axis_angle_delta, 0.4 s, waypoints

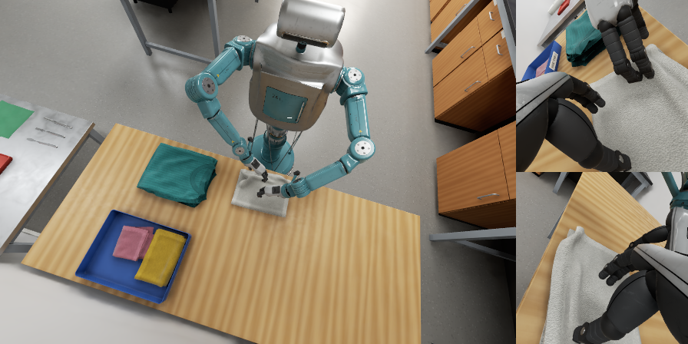R 444 -22 886, 0 1 -100, 33 94 1, 75, tips 15 2 124, 21 92 125, 4 92 125. L 533 72 886, 0 -1 -100, -28 96 -1, 75, tips 15 -2 124, 21 -92 125, 4 -92 125. Base. Camera 830 26 1887, -37 -4 -93, -30 95 7

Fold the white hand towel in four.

right position: -0.4 3.9 -2.2; rotation: 0.00 0.00 1.00 23.6; gripper: 7.5; thumb: 0.0 0.1 0.0; index: 0.0 0.0 0.0; middle: 0.0 0.0 0.0
left position: 3.3 -4.4 -2.3; rotation: -0.01 -0.02 -1.00 11.6; thumb: 0.0 -0.1 0.0; index: 0.0 0.0 0.0; middle: 0.0 0.0 0.0
